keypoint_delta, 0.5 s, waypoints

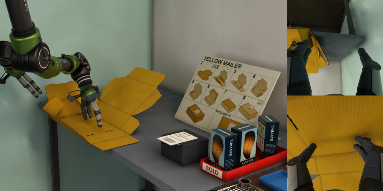R -201 567 1695, 15 98 8, -50 0 87, 98, tips 0 -59 146, 12 57 146, -12 56 146. L -485 478 1840, 44 82 36, -58 -4 81, 124, tips 0 70 146, 12 -71 147, -12 -71 147. Base. Camera 1398, 0 27 96, 100 0 0

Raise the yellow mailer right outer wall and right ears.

R570479461474505524511499478t500514500i500484500m500485500 L589460440495522482481511462t500505499i500497500m500497499 B500500500
